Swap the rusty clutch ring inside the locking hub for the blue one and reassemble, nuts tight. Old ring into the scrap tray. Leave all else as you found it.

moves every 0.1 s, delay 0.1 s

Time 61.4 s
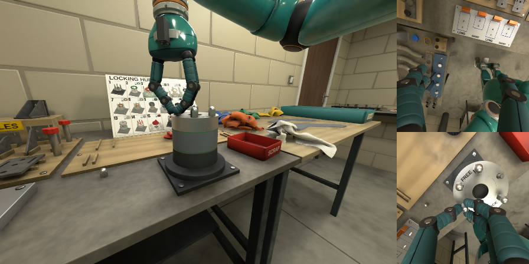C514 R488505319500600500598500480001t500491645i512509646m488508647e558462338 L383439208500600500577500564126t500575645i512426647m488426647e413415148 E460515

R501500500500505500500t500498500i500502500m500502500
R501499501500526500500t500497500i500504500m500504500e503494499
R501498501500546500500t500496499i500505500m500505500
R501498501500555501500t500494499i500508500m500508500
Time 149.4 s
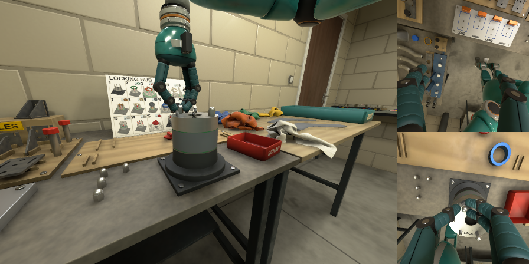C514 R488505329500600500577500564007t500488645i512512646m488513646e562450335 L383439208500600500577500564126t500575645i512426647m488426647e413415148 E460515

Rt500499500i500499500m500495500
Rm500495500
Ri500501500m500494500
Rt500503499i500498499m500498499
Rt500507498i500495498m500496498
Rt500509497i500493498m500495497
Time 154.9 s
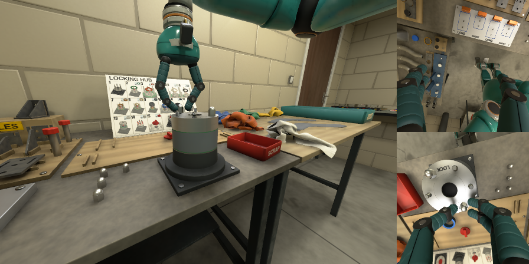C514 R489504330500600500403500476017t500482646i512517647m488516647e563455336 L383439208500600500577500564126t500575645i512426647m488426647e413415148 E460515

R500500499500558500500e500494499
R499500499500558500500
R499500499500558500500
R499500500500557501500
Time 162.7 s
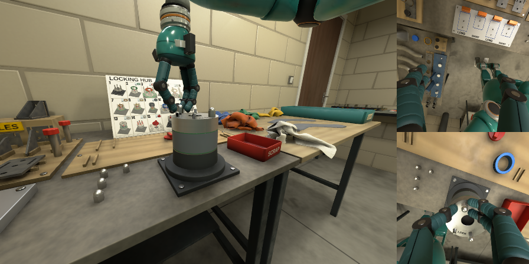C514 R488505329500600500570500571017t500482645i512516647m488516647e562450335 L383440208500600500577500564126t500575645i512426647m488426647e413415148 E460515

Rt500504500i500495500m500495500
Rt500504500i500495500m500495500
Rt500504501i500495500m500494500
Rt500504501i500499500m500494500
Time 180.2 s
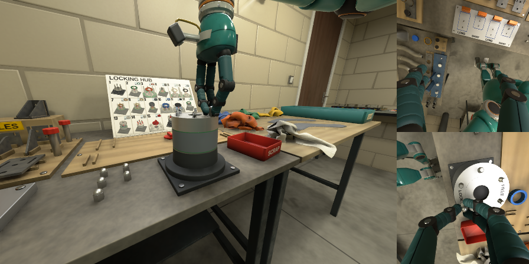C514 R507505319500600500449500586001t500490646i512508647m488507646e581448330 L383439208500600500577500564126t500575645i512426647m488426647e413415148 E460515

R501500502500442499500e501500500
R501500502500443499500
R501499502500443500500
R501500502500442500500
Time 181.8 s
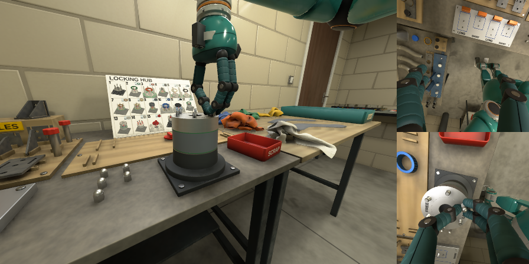C514 R506505320500600500577500437000t500490645i512508646m488507646e579453331 L383439208500600500577500564126t500575645i512426647m488426647e413415148 E460515

R500499500500467500500
R501500501500488500500
hold
Ri500493497m500494498
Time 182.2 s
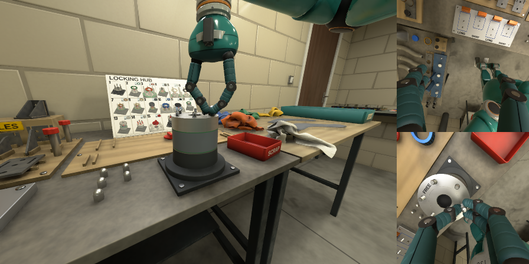C514 R506505319500600499596500473000t500490645i512507646m488507646e579454332 L383439208500600500577500564126t500575645i512426647m488426647e413415148 E460515

Rt500507497i500494498m500496498
R500499501501500500500t500502499i500498499m500498499
R501499501501499500500t500499500i500501500m500501500
R501500501500500500500t500498500i500502500m500502500
R501500501500506500500t500497500i500503500m500504500
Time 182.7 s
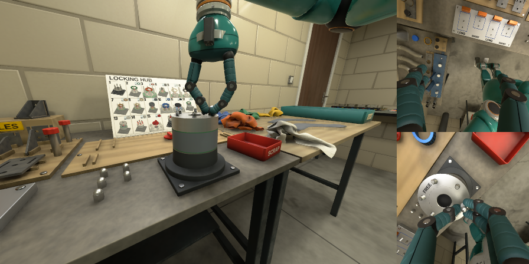C514 R506505319500600500597500474003t500488646i512509646m488507646e579454332 L383439208500600500577500564126t500575645i512426647m488426647e413415148 E460515

R501499501500526500500t500496500i500504500m500505500
R501498501500547500500t500494499i500507500m500508500
R501498501500556500500t500496499m500508500e501494499
R501499500500557500500t500498500m500505501
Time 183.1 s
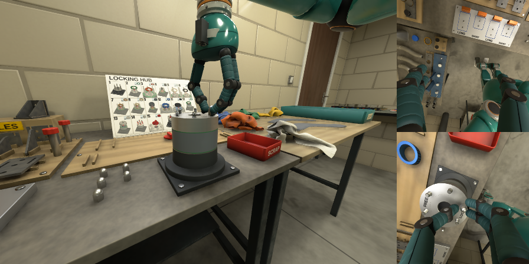C514 R506505320500600500573500432013t500483645i512514646m488514646e579454331 L383439208500600500577500564126t500575645i512426647m488426647e413415148 E460515

R500500500500557500500i500502501m500502501
R501501500500558500500
R501500500500558501500m500499500e502496497
R501500500500557501500
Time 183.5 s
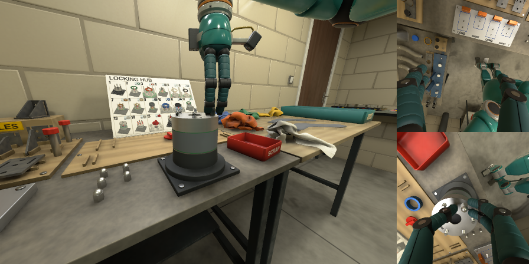C514 R507505320500600500495500400018t500482646i512517647m488517647e580452331 L383439208500600500577500564126t500575645i512426647m488426647e413415148 E460515

R501500500500557500500
R501500499500558500500
R500500499500558500500e501496499
R500499499500558500500
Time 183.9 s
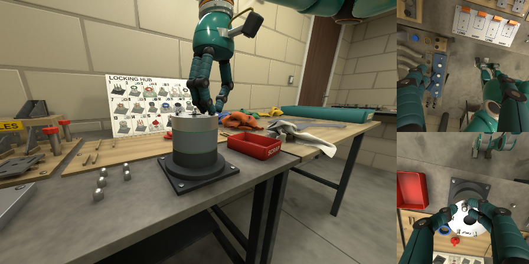C514 R507504319500600500420500439017t500482646i512517647m488517647e580451330 L383439208500600500577500564126t500575645i512426647m488426647e413415148 E460515

R500499499500558501500
R500500499500557501500
R500500500500557500500e500496499
R500500499499558500500
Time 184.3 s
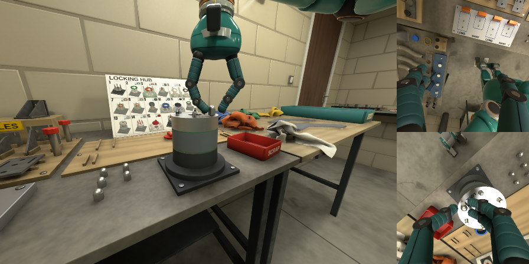C514 R507504319500600500402500522017t500482646i512517647m488517647e581450330 L383439208500600500577500564126t500575645i512426647m488426647e413415148 E460515

R500500499500558500500
R499500499500558500500
R499500500500557501500
R499500500500557501500e500495498
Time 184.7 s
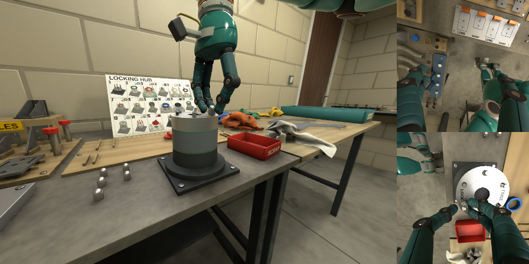C514 R507504319500600500454500589017t500482646i512517647m488517647e580448330 L383439208500600500577500564126t500575645i512426647m488426647e413415148 E460515

R499501500500558500500
R499501499500558500500
R499501500500557500500
R499501500500553500500t500504500i500495500m500495500
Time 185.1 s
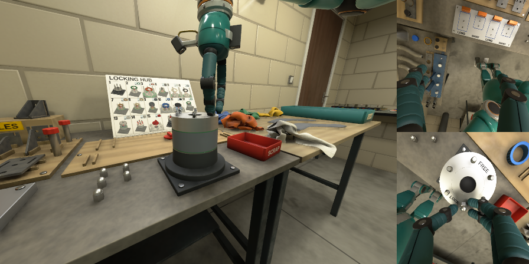C514 R506505319500600500539500592017t500482646i512517647m488517647e580447330 L383439208500600500577500564126t500575645i512426647m488426647e413415148 E460515

R499501500500533500500t500505500
R499500500500512500500t500505500i500494500m500495500
Rt500505500i500494500m500494500
Rt500505500i500494500m500494500
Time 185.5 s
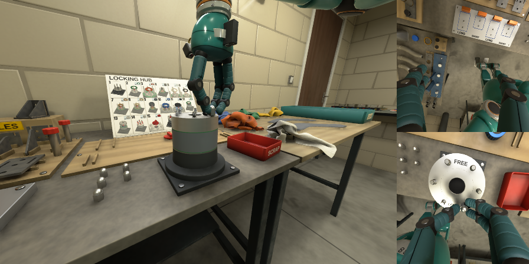C514 R506505319500600500572500569008t500487646i512512647m488512647e580447330 L383439208500600500577500564126t500575645i512426647m488426647e413415148 E460515

Rt500503500i500494500m500494500
Rt500502499i500498499m500498499
Rt500505498i500496498m500496498
Rt500509496i500494497m500494497
Rt500512494i500492496m500492496
R501500500500496500500t500511495
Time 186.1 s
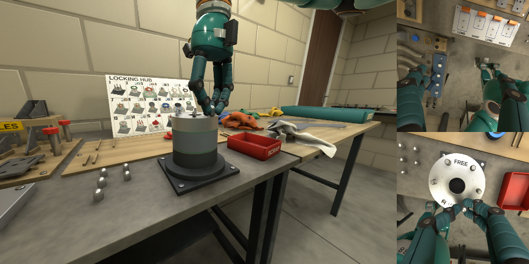C514 R506505319500600500572500569002t500489646i512508647m488508647e579447330 L383439208500600500577500564126t500575645i512426647m488426647e413415148 E460515

R501500500500476500500t500511495i500492497
R502500500500454500500e501499499
R502500500500444500500
R502500500500443500500
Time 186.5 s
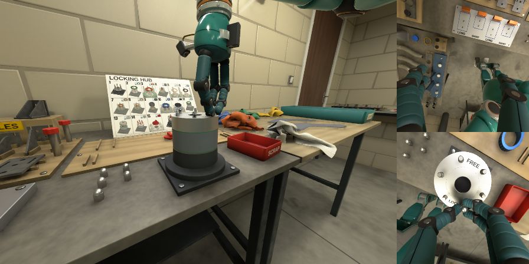C514 R506505318500600500543500590001t500490645i512507647m488507646e580448330 L383439208500600500577500564126t500575645i512426647m488426647e413415148 E460515

R502500500500443500500
R502500501500442500500
R502500501500442500500e502501499
R502500501500443500500
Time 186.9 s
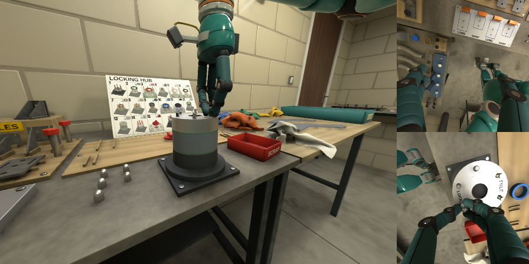C514 R507505318500600500459500591001t500490645i512508647m488507646e581449330 L383440208500600500577500564126t500575645i512426647m488426647e413415148 E460515

R502500502500443499500
R501500502500442499500
R501500502500442500500e501498499
R501500502500442500500
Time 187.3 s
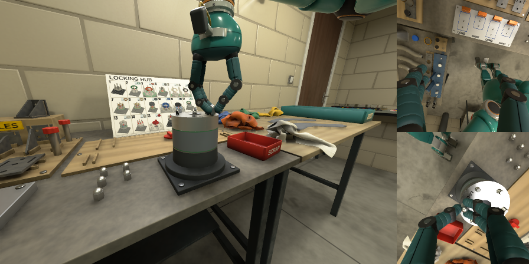C514 R507504319500600500404500527000t500490645i512508647m488507646e581449330 L383439208500600500577500564126t500575645i512426647m488426647e413415148 E460515

R500500502500443500500i500491496m500494498
R499500502500443500500
R499500502500442500500
R499500501501442500500
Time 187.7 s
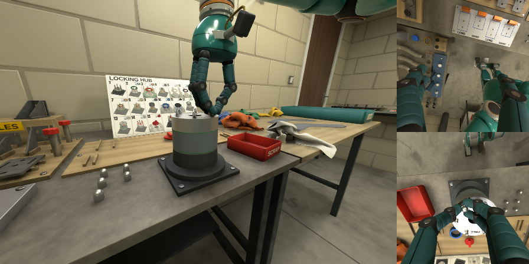C514 R507505320500600500417500444000t500491645i512508647m488508646e581450330 L383439208500600500577500564126t500575645i512426647m488426647e413415148 E460515

R499500501501443500500
R499500501500442499500e498501502
R499500500500442499500
R499500500500443500500
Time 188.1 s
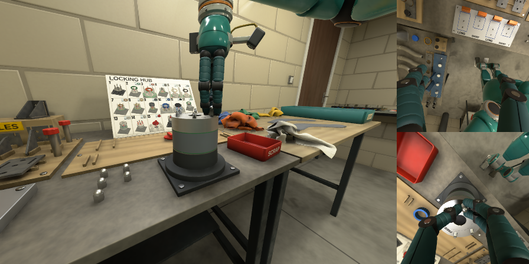C514 R507505320500600500490500400000t500491645i512508647m488508646e580452331 L383440208500600500577500564126t500575645i512426647m488426647e413415148 E460515

R499500500500442500500
R500500499500442500500e499501501
R500500499500443500500
R500500499500447500500
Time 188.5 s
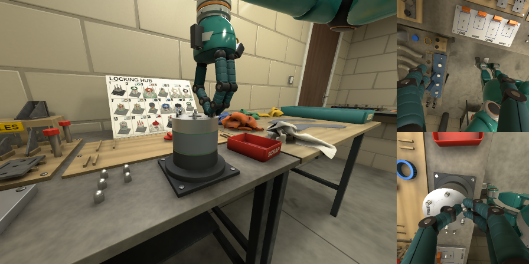C514 R506505320500600500570500429000t500490645i512508647m488508646e579453331 L383440208500600500577500564126t500575645i512426647m488426647e413415148 E460515

R501500500501466500500
R501500500
R501500500500498500500
hold
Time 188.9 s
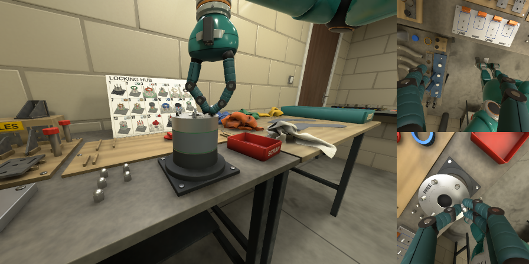C514 R506505319500600500596500472000t500490645i512507647m488507646e579454332 L383439208500600500577500564126t500575645i512426647m488426647e413415148 E460515

hold
R501500501500500500500t500508497i500493497m500495498
R501500501500499500500t500503499i500498499m500498499
R501500500500500500500t500499500i500501500m500501500
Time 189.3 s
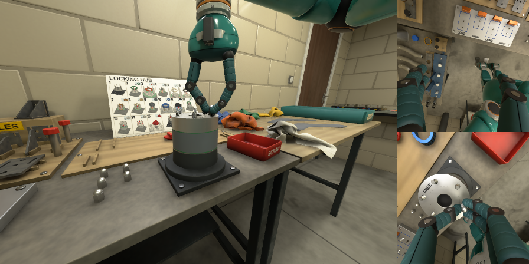C514 R506505319500600500596500474001t500490645i512507647m488507646e579454332 L383439208500600500577500564126t500575645i512426647m488426647e413415148 E460515

R501500500500506500500t500498500i500502500m500502500
R501500501500526500500t500497500i500503500m500504500
R501499502500547500500t500496499i500505500m500505500e502494499
R501499501500556500500t500494499i500509500m500508500
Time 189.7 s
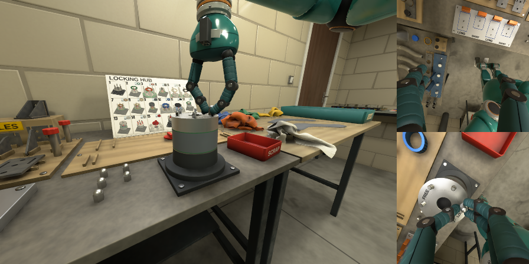C514 R506505319500600500586500449006t500486646i512510647m488510646e579454331 L383439208500600500577500564126t500575645i512426647m488426647e413415148 E460515

R501499500500557500500i500507500m500508500
R501500500500557500500t500498500i500504500m500505500
R501500500500558500500m500501500
R501500500500558500500
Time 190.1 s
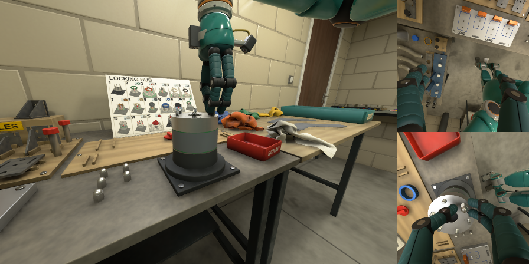C514 R507504320500600500517500401018t500482645i512517647m488518646e580452331 L383439208500600500577500564126t500575645i512426647m488426647e413415148 E460515

R501500500500557500500e501494497
R501500500500557500500
R500500499500558500500
R500501499500558500500
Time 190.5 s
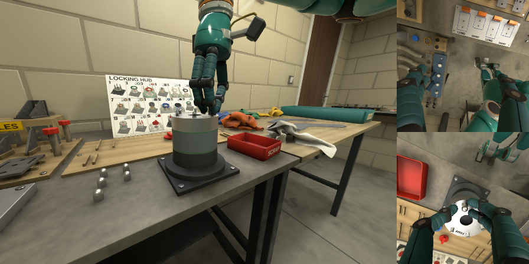C514 R507504320500600500436500423017t500482645i512517647m488517646e580450330 L383439208500600500577500564126t500575645i512426647m488426647e413415148 E460515

R501500499500557501500
R501500499500557501500
R500500499500558500500e500496499
R499500499500558500500
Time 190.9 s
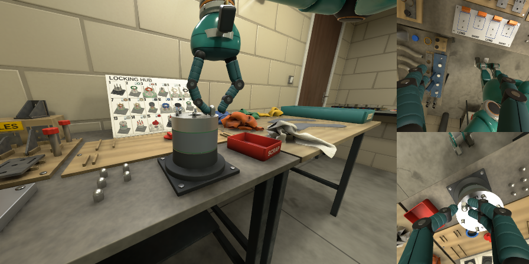C514 R507505319500600500400500500017t500482645i512517647m488517646e581450330 L383439208500600500577500564126t500575645i512426647m488426647e413415148 E460515

R499499499500558500500
R500500499500557500500
R500500500500557500500
R499500500500558501500e500495498
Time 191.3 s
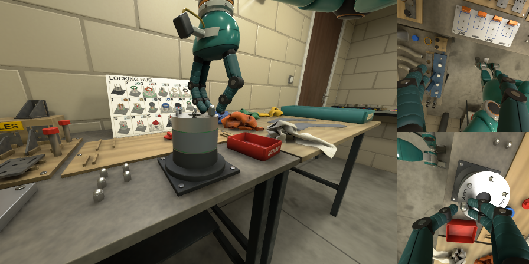C514 R507504319500600500436500577017t500482645i512517647m488517646e580449330 L383439208500600500577500564126t500575645i512426647m488426647e413415148 E460515

R499500500500558501500
R499500499500557500500
R499500499500557500500
R499501500500558500500
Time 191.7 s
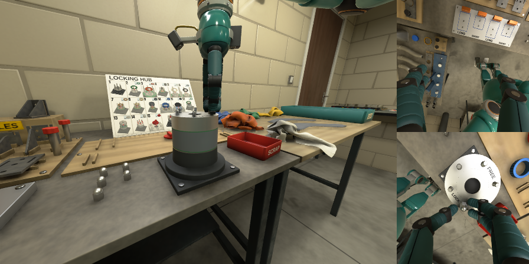C514 R507504319500600500517500598017t500482645i512517647m488517646e580447330 L383439208500600500577500564126t500575645i512426647m488426647e413415148 E460515

R499501501500554500500t500503500i500496500m500496500
R499500500500533500500t500504500i500495500
R499500500500512500500t500504500i500495500m500496500
Rt500504500i500495500m500495500
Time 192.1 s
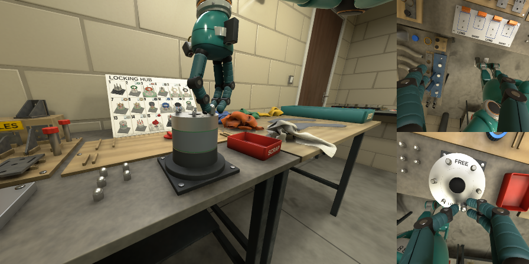C514 R506504319500600500572500570011t500485645i512513647m488514646e580447330 L383439208500600500577500564126t500575645i512426647m488426647e413415148 E460515

Rt500504500i500495500
Rt500504500i500495500m500495500
Rt500499500i500494500m500495500
Ri500499500m500495500
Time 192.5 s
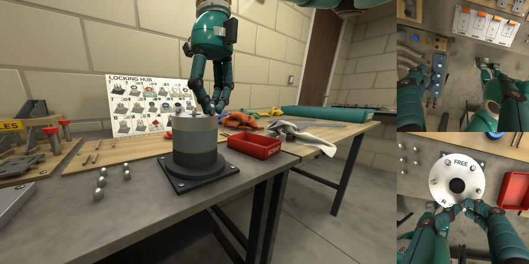C514 R506504319500600500572500569004t500488646i512509647m488510647e579447330 L383439208500600500577500564126t500575645i512426647m488426647e413415148 E460515

Rt500501500i500498499m500499500
Rt500506498i500496498m500498498
Rt500510496i500493497m500496497
Rt500508497i500494498
R500500500500496500500i500494497m500495498
R501500500500477500500e501498499
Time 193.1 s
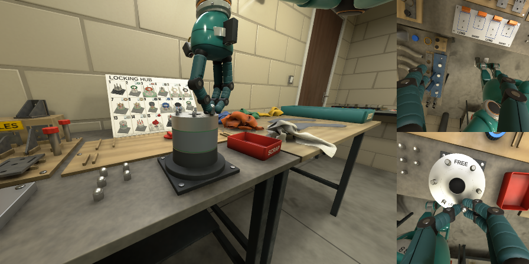C514 R506504319500600500572500570002t500489645i512507647m488508646e579447330 L383439208500600500577500564126t500575645i512426647m488426647e413415148 E460515

R502500499500456500500t500507497
R502500499500447500500
R502500500500446500500t500508496i500494497m500495498
R502499500500445500500t500509496i500493497m500494498
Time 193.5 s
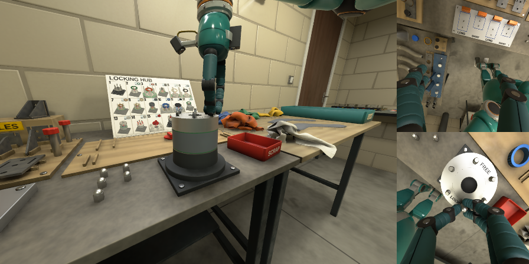C514 R506505318500600500515500599001t500489645i512507646m488508646e580448330 L383439208500600500577500564126t500575645i512426647m488426647e413415148 E460515

R502499500500445500500t500510496i500492497e502500499
R502499501500445500500
R502499501500445500500
R502499501500445499500
